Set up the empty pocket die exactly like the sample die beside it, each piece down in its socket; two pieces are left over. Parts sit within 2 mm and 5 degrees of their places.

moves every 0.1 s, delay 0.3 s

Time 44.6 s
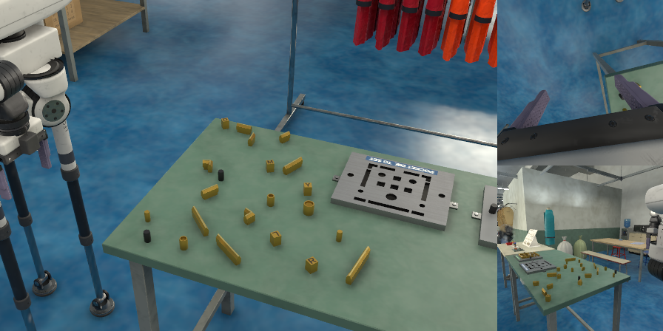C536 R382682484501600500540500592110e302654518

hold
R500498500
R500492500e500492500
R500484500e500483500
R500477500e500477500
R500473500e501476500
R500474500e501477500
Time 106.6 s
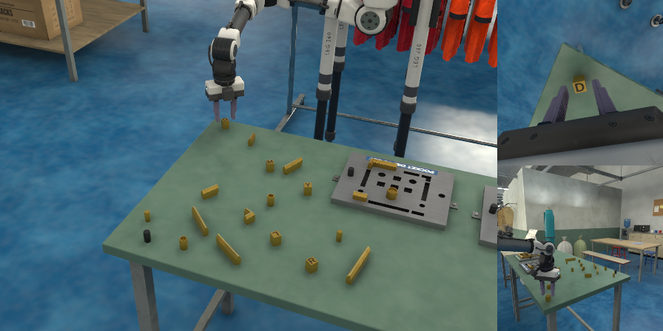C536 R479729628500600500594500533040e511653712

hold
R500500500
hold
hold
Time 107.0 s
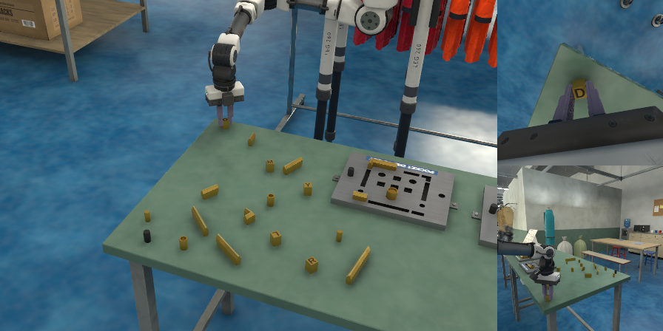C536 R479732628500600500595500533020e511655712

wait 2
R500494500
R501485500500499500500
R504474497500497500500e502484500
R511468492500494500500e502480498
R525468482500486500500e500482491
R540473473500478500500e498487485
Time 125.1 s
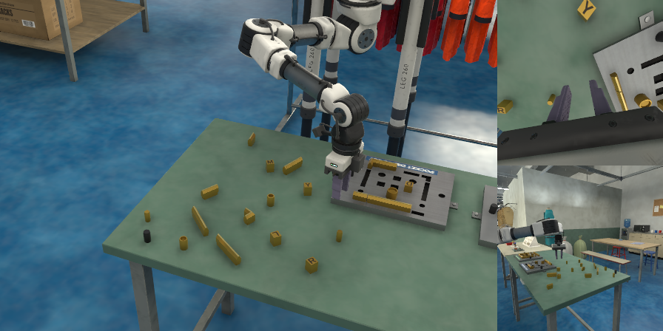C536 R549718521501600499559500581032e500648600

R437500493500512500500e494505509
R437500493500512500500e496505506
R437500492500511501500e499504501
R437500492500511501500e501506497
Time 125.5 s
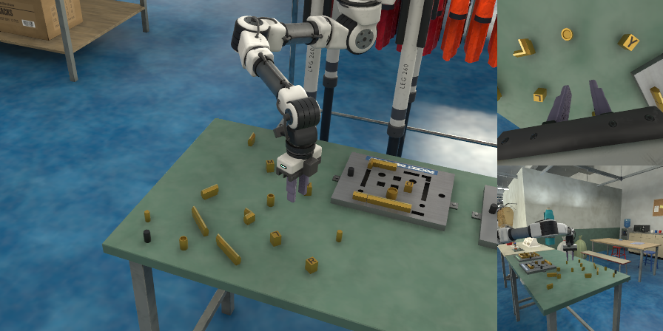C536 R522718517501600500573500569032e497650606

R438500492500512501500e503508494
R441502493499511501500e505507488
R446505493499510501500
R456509493500508501500
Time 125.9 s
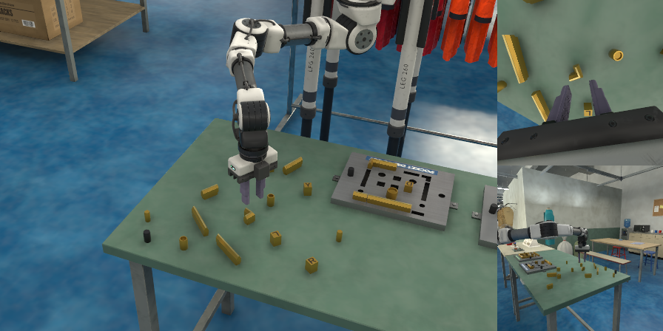C536 R494718514501600500583499555032e497653604

R467512495500506501500
R480514497500504501500
R490513498
R497508498
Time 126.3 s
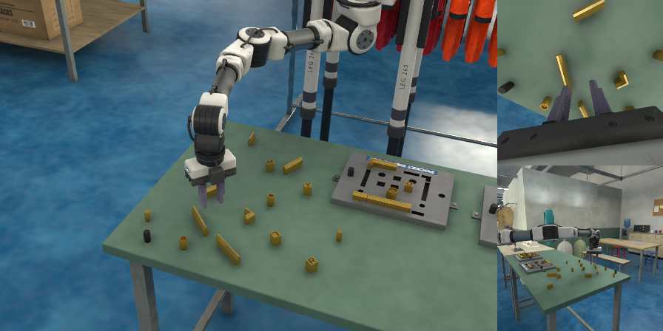C536 R473720512501600500590499543032e501658597

hold
hold
hold
R500507499
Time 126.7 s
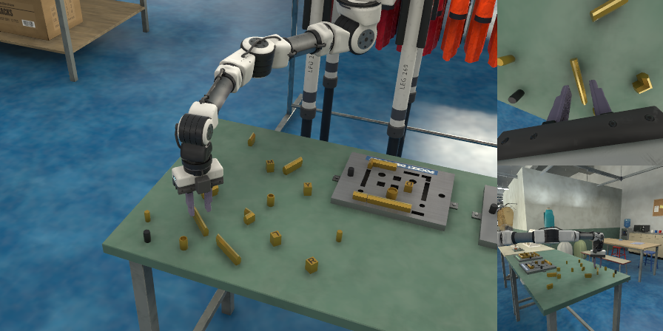C536 R469725511500600500591500541032e502660595

R500514499
R500518499
R500516499500500500468
R500510500
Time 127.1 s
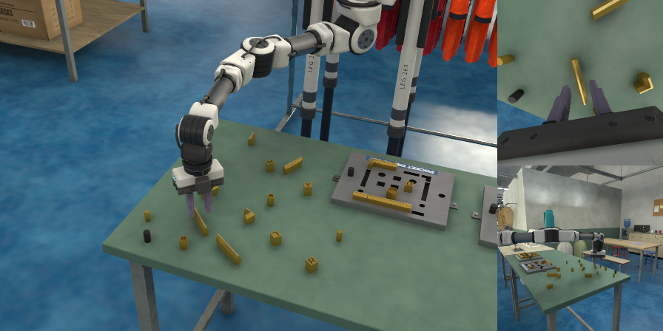C536 R469727511500600500591500541032e502662595

R500504500
hold
hold
hold
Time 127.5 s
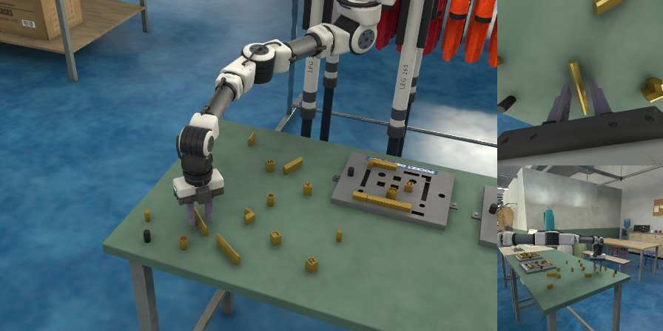C536 R469732510500600500591500541032e503664594

hold
hold
hold
R500493500e499493501
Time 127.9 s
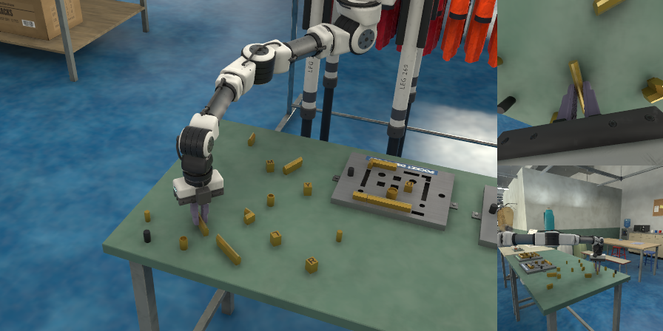C536 R469732510500600500591500541012e503664594

R501484501e498489504
R505472503500501500500e495483508
R514464506500503500500e491477515
R531465512500507500500e485474527
R548472520500510499500e482475536
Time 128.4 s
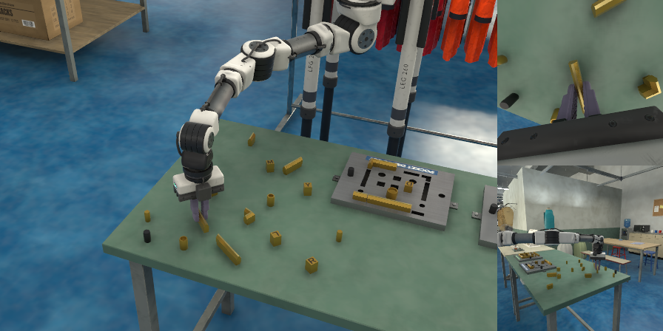C536 R470726511500600500592500540012e502660596

R560484525500512499500e484479536
R564493527500513499500e489481529
R566498527501513499500e493485523
R565499527501513499500e496487517
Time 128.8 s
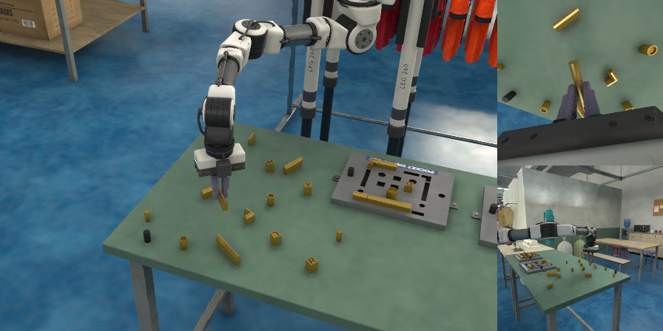C536 R488715518499600499596501528012e495650610

R565500526500514499500e498488512
R565500526500514499500e500489507
R566500526501514499500e502488502
R565500526501513499500e505488496
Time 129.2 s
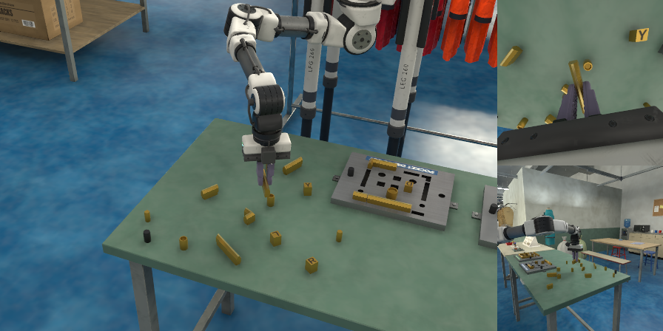C536 R515714530500600499600501508012e493643618

R565499526500513499500e507488492
R565499526500514499500e508488488
R566500526500514499500e511489481
R565502525500513499500e511500475
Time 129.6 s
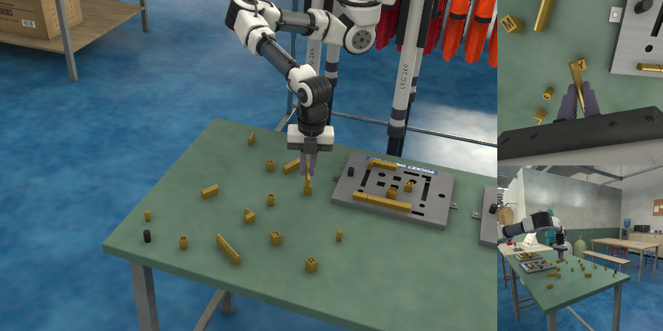C536 R543714542500600500599500489012e494638617

R559506523500512499500e510513472
R550511519500510499500
R533519512500507499500
R517524506
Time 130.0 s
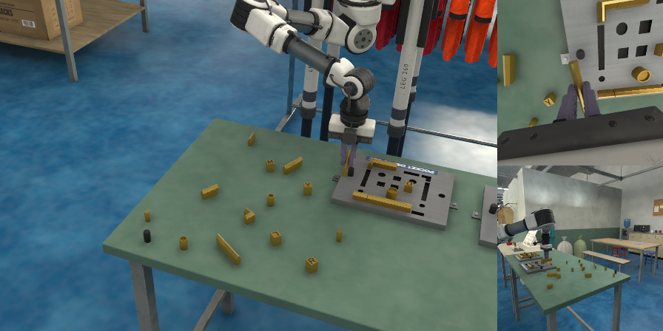C536 R569716553500600499595500470012e499637608

R506520503
R502512501500500500500
R500505500
hold
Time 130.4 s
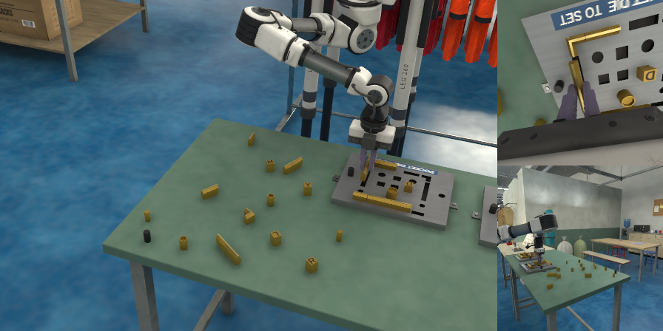C536 R578725557501600500593499464012e501643600

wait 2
R500500500
R501501500
R501502501
R500503501
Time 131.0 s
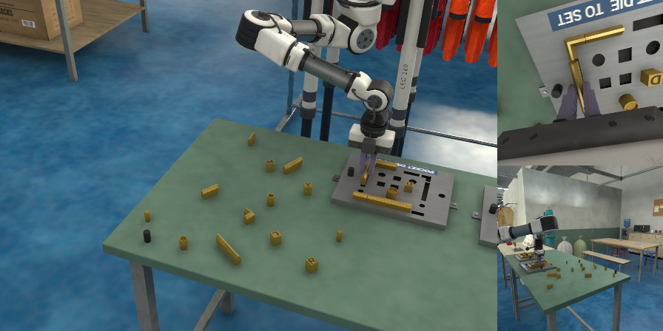C536 R578726557501600500593499464012e501643600

R500504500
R500504500
R500504500
R500505500
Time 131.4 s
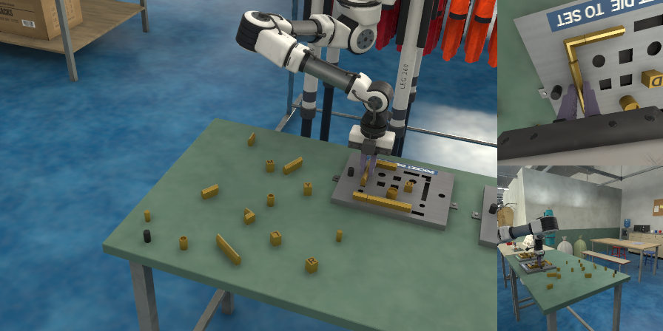C536 R579727557501600500593499464012e501644600

R500504500
hold
hold
R500499500
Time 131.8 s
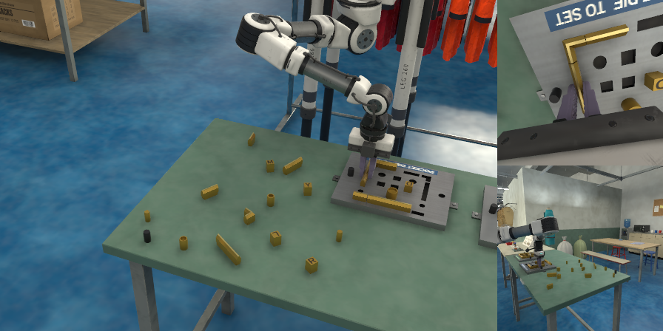C536 R579729557501600500593499464012e501645599

hold
hold
hold
R500500500500500500510
R500500500500500500507
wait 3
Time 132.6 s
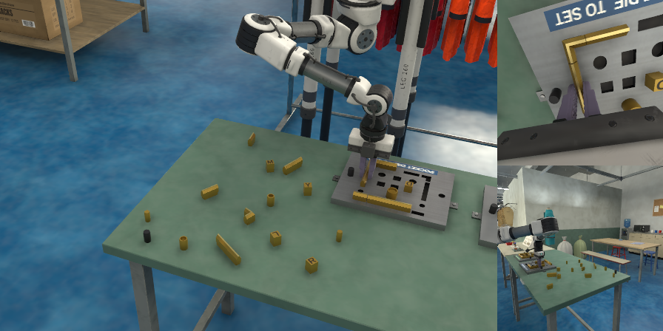C536 R579729557501600500593499464014e501646599

hold
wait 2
R500493500
R498485500500500500522
R489478496
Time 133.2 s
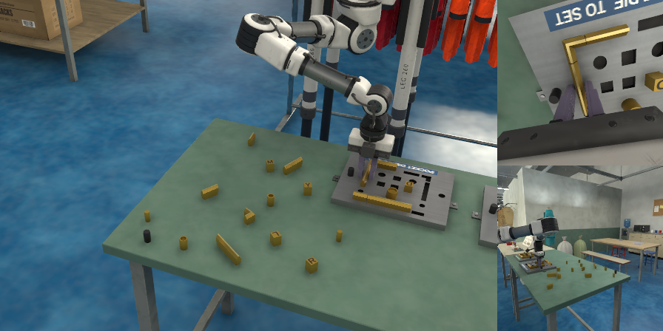C536 R579729557501600500593499464019e501646599

R477475492
R459479485500501500500e487489529
R445487480
R438494477500501500500
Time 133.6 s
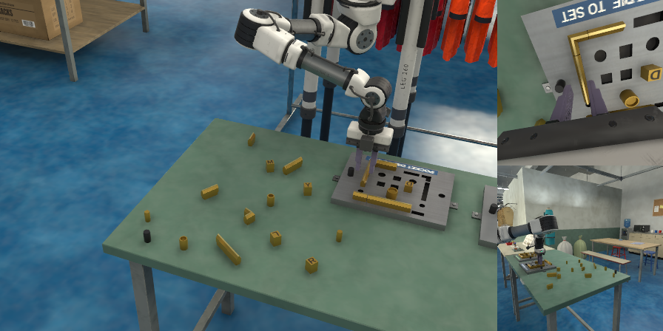C536 R574721555501600499593499464040e499642604

R437499477501502500500
R437501477e493505516
R438501477500501501500e495503512
R441502478499501501500e496506508
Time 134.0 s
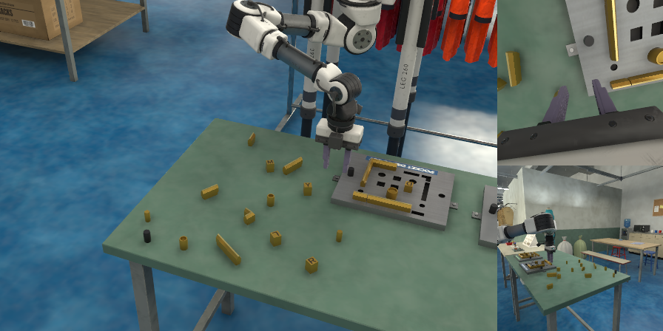C536 R549717545501600500592499462041e493643617

R446505480499501501500e497508504
R455509483
R465513487500501501500
R479514492
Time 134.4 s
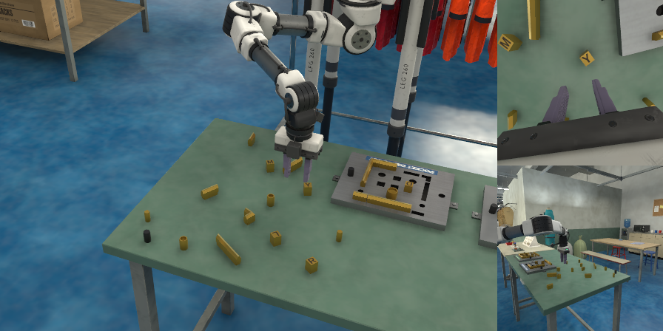C536 R524718536501600500592499460041e491645620

R490513496
R497508498
hold
hold
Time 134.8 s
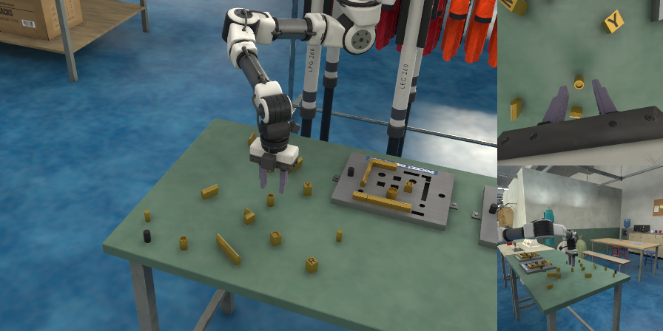C536 R513724532501600500591500460041e491650619

hold
R500507500
R500514499
R500517499e500506498
R500515500500500500460
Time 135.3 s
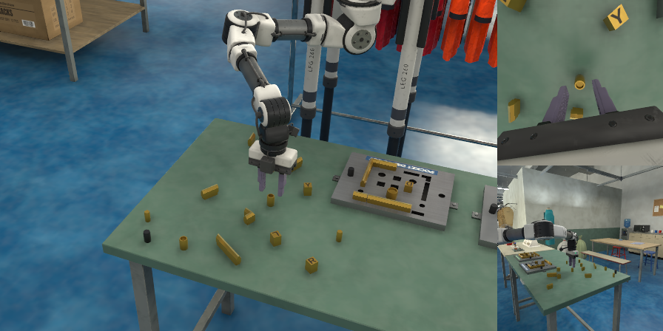C536 R513725532500600500591500460041e491651619

R500510501
R500504500
hold
hold
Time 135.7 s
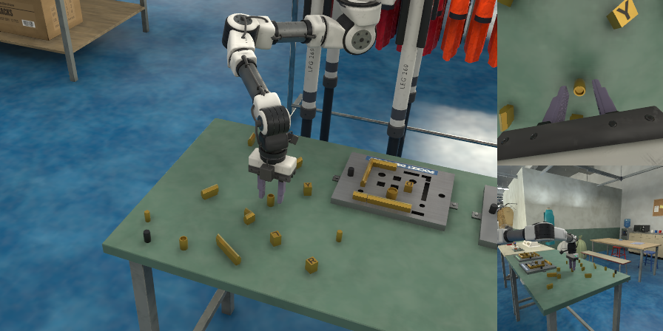C536 R513732532500600500591500460041e491653618

hold
hold
hold
hold
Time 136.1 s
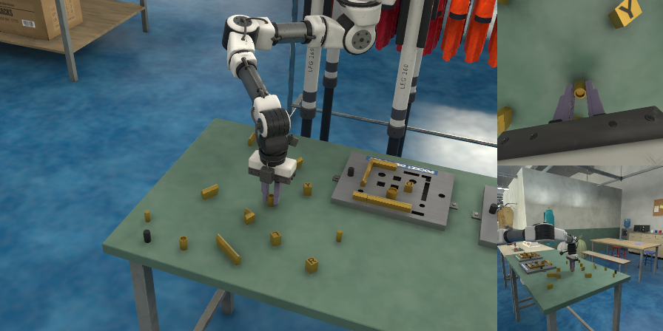C536 R513732532500600500591500460019e491654618

R500494500
R501485501
R505474502
R512467504e502480503
R528467510e503477503
R544472516500499500500e503480503
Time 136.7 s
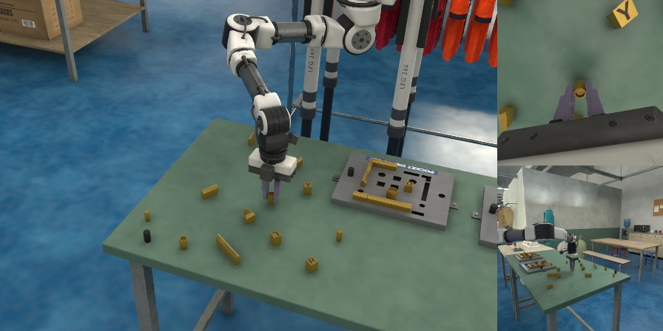C536 R514728532500600500591500460019e491651619

R555483520e504484499
R559493522e504490495
R561498522501499499500e506492489
R562500522e508494483
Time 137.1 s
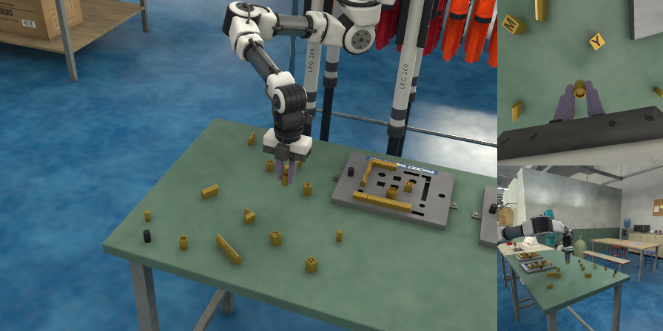C536 R528715537500600499592500460019e492642620

R562500522500499499500e510493480
R561500522e512493476
R560501522500499500500e516495470
R560503521e519496466
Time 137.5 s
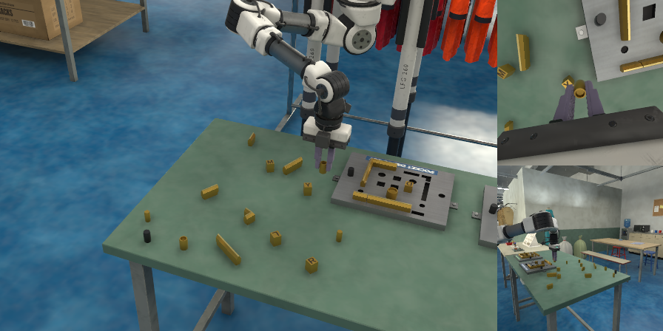C536 R554714547500600500592500461019e495639614

R554508519500499499500e521500466
R545513517e521503468
R530520512500499499500
R517523506
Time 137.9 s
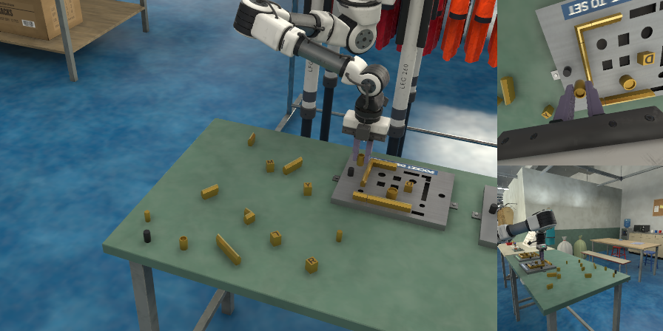C536 R579715556500600499593500462019e503637600

R507519502
R502512501
R500505500
hold
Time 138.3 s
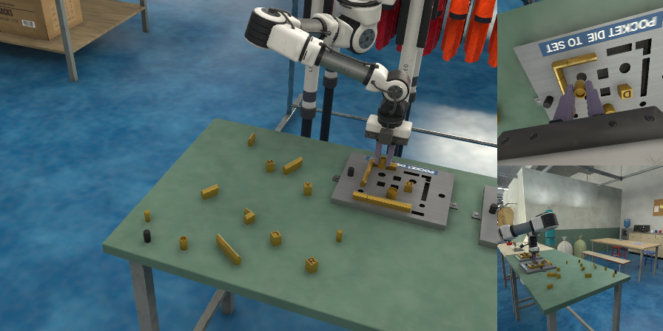C536 R591724561501600500593499463019e508641592

hold
hold
R500500500
R500501500
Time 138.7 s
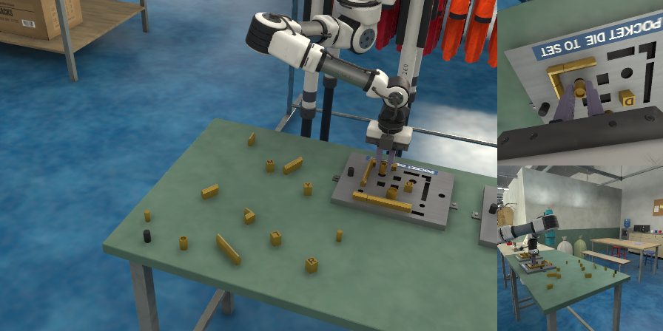C536 R591726561501600499593499463019e508642592

R500503500
R500504500
R500505500
R500505500
R500504500
R500505500
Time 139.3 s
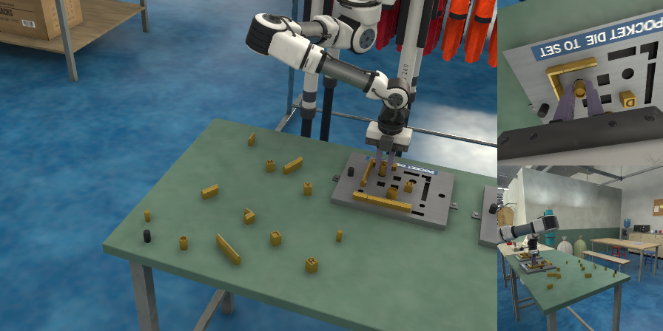C536 R591727561501600499593499463019e508643591

hold
hold
R500500500
hold
